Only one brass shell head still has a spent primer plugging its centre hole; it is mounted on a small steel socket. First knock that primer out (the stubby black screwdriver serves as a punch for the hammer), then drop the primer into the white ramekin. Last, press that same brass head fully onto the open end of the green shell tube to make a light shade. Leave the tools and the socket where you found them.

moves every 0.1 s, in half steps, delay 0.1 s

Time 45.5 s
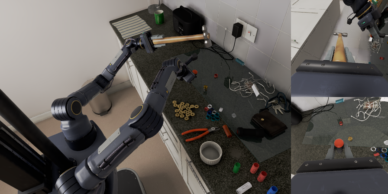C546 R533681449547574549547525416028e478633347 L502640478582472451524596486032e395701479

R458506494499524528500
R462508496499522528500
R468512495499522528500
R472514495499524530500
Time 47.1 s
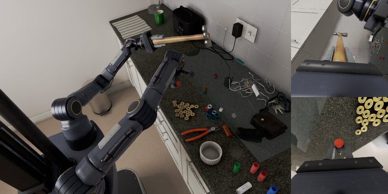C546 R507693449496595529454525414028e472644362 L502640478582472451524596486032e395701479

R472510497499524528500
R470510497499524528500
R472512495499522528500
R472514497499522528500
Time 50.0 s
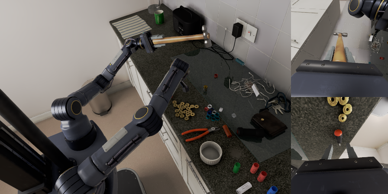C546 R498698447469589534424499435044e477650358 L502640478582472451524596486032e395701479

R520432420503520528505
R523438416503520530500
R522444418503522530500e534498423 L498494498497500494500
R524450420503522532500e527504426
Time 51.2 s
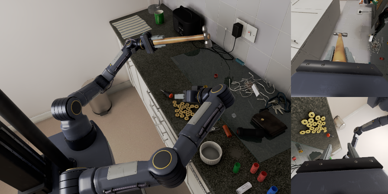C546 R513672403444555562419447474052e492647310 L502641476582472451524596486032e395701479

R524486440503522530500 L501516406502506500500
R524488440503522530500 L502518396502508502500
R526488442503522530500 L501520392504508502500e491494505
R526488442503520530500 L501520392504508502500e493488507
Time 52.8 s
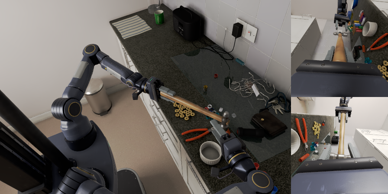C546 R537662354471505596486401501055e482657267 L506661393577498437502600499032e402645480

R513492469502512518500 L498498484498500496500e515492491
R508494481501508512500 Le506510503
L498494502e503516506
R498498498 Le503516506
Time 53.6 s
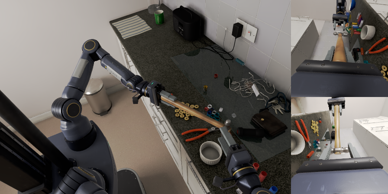C546 R542661347480500598500400500055e479657262 L506662388577500436500600501032e405639476

Le504512504
Le503516506
L498496500494500495500e501514508
Le503514506
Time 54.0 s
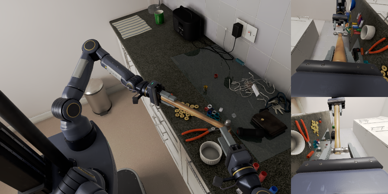C546 R542661347480500598500400500055e479657262 L506662388577500436500600501032e405638476

Le501514506
Le503518506
L496494500e501516506
R496496504 Le504514504
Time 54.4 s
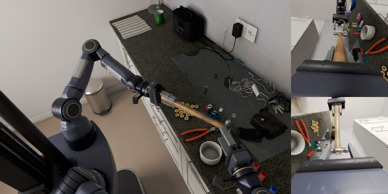C546 R542661347480500598500400500055e479657262 L506662388577500436500600500032e405639476

R495496506 Le504512504
Le503516506
Le503516506
Le504512504
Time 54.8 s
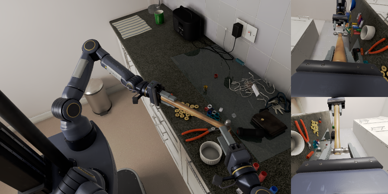C546 R541661347480500598500400500055e479657262 L506662388577500436500600500032e405639476

Le504512504
Le503518506
Le503516506
R495500512 Le501514506
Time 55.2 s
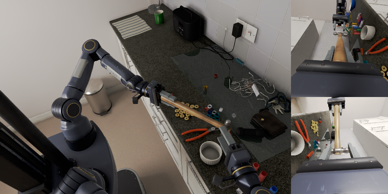C546 R541661347480500598500400500055e479657262 L506662388577500436500600500032e405638476

R489502531 Le501512506
R485504547 Le503516506
R482506557 Le503516506
R483506553 Le503516506
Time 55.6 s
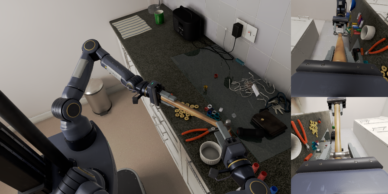C546 R540662355480500598500400500055e480657263 L506662388577500436500600500032e405638476

R486504543500502500500 Le504512504
R491502525 Le504512504
R495500510 Le503518506
Le503516506
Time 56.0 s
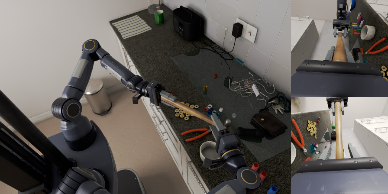C546 R538663363481500598500400500055e481657265 L506662388577500436500600500032e405638476

R496498500500500500460 Le504512504
R496498500500500500460 Le501512506
R498498500500500500460 Le503518506
Le503516506
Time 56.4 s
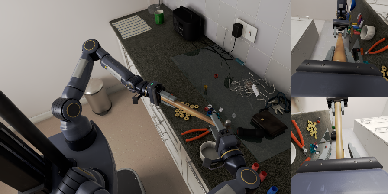C546 R538663363481500598500400500055e481657265 L506662388577500436500600501032e405638476

R498498500500500500460 Le503516506
R496498500500500500465 Le504512504
Le501512506
Le503516506
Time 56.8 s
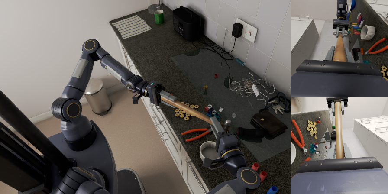C546 R538663362481500598500400500024e481657265 L506662388577500436500600500032e405638476

Le503516506
Le504514504
Le504514504
Le504512504
Le504512504
Le504512504
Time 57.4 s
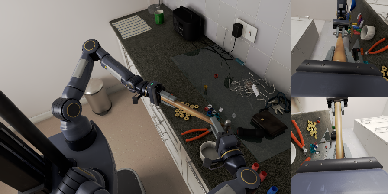C546 R538663362481500598500400500024e481657265 L506662388577500436500600500032e405639476

Le504512504
L498494500496498496522e501514506
L498496500500500500500e501516506
Le504516504
hold
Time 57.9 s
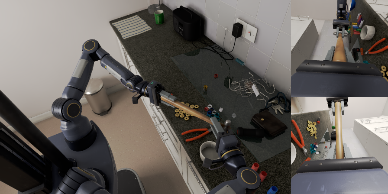C546 R538663362481499598501400499024e481657265 L506662388577501436499600501032e405639476

hold
hold
hold
hold
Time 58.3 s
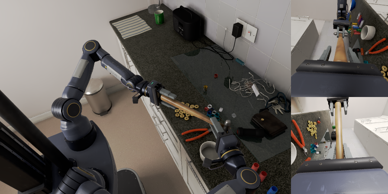C546 R537664362481500598500400500024e481657265 L506662388577500436500600501054e405640477

hold
hold
L496500502
L496502504
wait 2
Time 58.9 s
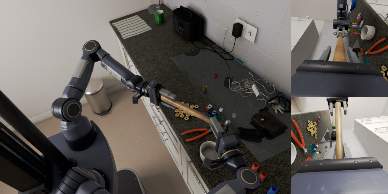C546 R538663362481500598500400500024e481657265 L506662389577500436500600500054e405641477

hold
L479498514e479510512
L459498532e451524525
L439498548e421554542
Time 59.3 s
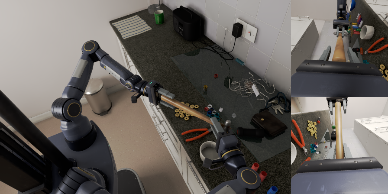C546 R538664362481500598500400500024e481657265 L503662391577500436500600500054e403641478

L428500555e407608549
R498496502 L424504561497496508500e399650544
L430508559492492515500e403634524
Re500500502 L439512546490492523500e417550506
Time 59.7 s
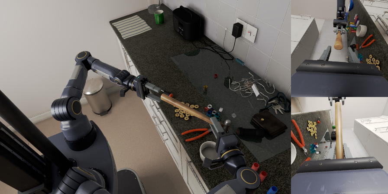C546 R537663363481500598500400500024e481657265 L488663403578503438496600499054e383661487

L450518535487492529500
L465522531487490533500
L477524534485488533496
L488528539485488533500
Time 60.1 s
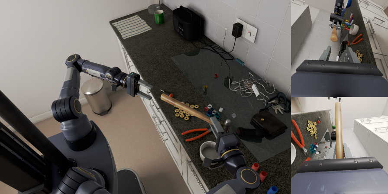C546 R537663363481500598500400500024e481657265 L479667412581515443475596488054e367664487

L498528542487490533493
L505530547487490533500
L509530547487488533500
L512532545487488533497
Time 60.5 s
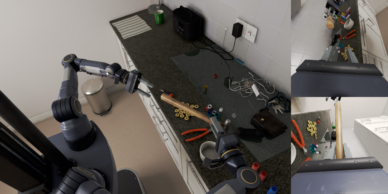C546 R538663363481500598500400500024e481657265 L479674421580529448454585475047e362662487

L510532545487488533494e508480499
L510530545487488533500e508482501
L510530545487488533497e512484501
L509532547487488533500e518484500
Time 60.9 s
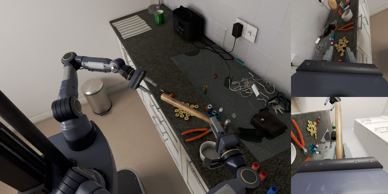C546 R538663363481500598500400500024e481657265 L482681431576543451437568462038e363659487

L509532547487488533497e520484500
L507530547485488533500e522486500
L507530547487488533497
L508530545487490533500
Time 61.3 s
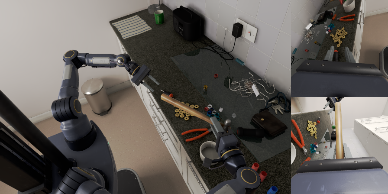C546 R538663363481500598500400500024e481657265 L484688442568555451427546450032e367656487

L508530543487490533497
L508530545487488533500
L508528545487488533500
L506526541489490529500
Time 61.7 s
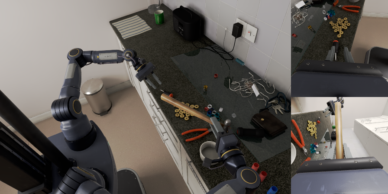C546 R538663363481500598500400500024e481657265 L486695452556566450423521440029e374654487

L506524537489490525497
L503518526492492519500
L502512518495494514500
L501506508497498508500
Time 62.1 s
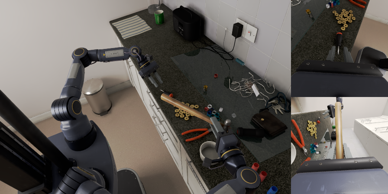C546 R538663363481500598500400500024e481657265 L488700459547571448425502434026e381654486

L498500502
hold
hold
hold
hold
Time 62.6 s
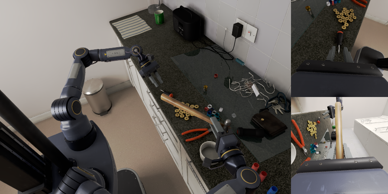C546 R538663363481500598500400500024e481657265 L488701460546572448425500434026e382654486

hold
L500498500
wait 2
L498500498
hold
L498502498500500500494
L503514494
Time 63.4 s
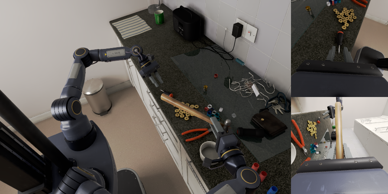C546 R538663363481500598500400500024e481657265 L488701460546572448425500434026e383654486

L505530490500500500492
L505534490
L503532492500502500500
L500528496
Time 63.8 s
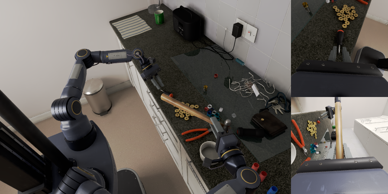C546 R538663363481500598500400500024e481657265 L489706458546572448425500434018e384657487

L500524500
L498514500
hold
hold
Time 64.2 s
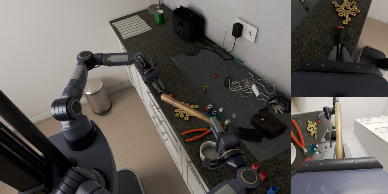C546 R538663363481500598500400500024e481657265 L490711458545572447424500435018e385660487

L498498500500500500482
hold
hold
hold
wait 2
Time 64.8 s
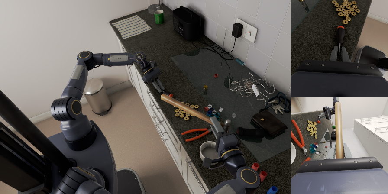C546 R538663363481500598500400500024e481657265 L490712458545572447424500435006e385660487

hold
hold
L498476500
L502454500500498500500
L514452505500490500500
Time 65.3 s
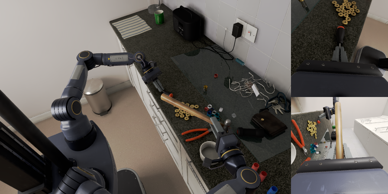C546 R538663363481500598500400500024e481657265 L490710458545572447424500435004e385659487

L527464511500480500500
L539478516500470498500
L546486519500466498500
L548492519500464500500
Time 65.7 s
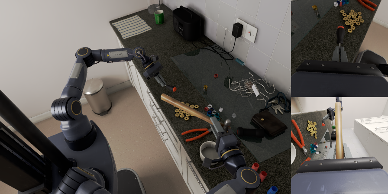C546 R538663363481500598500400500024e481657265 L495702460552572454434500425004e386653486

L550494521500462500500
L550492521502462498500e534462483
L550492519502464498500e538456478
L551494515500464500500e545458474
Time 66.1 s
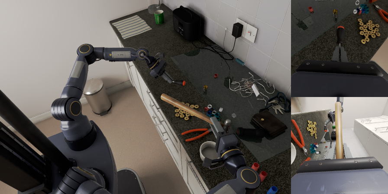C546 R538663363481500598500400500024e481657265 L507701465563572470457500410004e392647483

L551494511500462500500e549458471
L551494511502462498500e556456463
L551494509502464498500
L551494509500464500500
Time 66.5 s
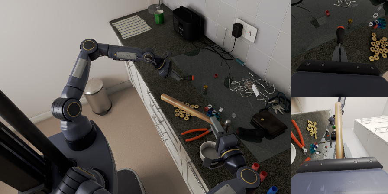C546 R538663363481500598500400500024e481657265 L519700467568572489484500401004e403637476

L551496509500462500500
L551496511502462500500
L551494511502464500500
L551494509500462500500
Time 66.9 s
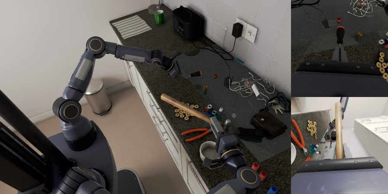C546 R538663363481500598500400500024e481657265 L531700470569572508512500401004e416630465

L556496504500462498500
L565498488502464498500
L577502476502466500500
L584504462502468500500
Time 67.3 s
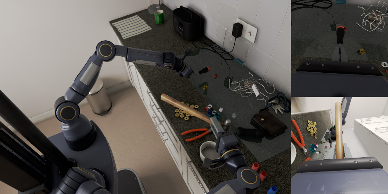C546 R538663363481500598500400500024e481657265 L544699470564572526538500407004e431630452

L581508456500474500500
L568514459500480500500
L549524473502486500500
L525534488502492498500
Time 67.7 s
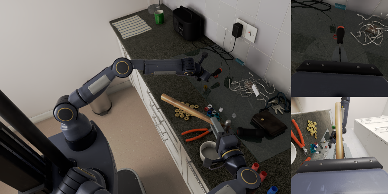C546 R538664362481500598500400500024e481657265 L561701462558572538555500417004e450646434

L508538501
L500532504
L496526500
L494512499
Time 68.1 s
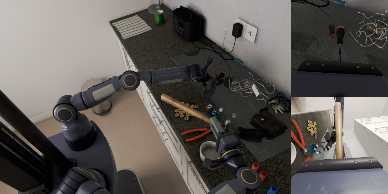C546 R538663363481500598500400500024e481657265 L566708460557572541558500419004e454658428

hold
hold
hold
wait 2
L494498501
